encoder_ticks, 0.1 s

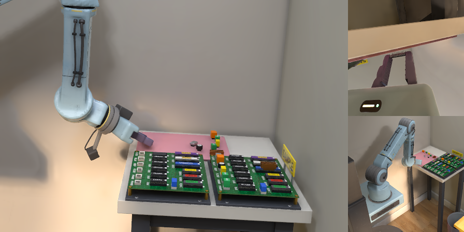R joints -13 55 8 126 15 -72 13, 579 201 18, 79 38 -48, -43 90 0, 30. Torso joints 420. Camera 630 -1143 416, 2 97 -24, 100 0 6
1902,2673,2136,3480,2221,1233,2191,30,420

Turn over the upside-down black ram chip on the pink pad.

1900,2677,2137,3477,2224,1231,2190,0,420
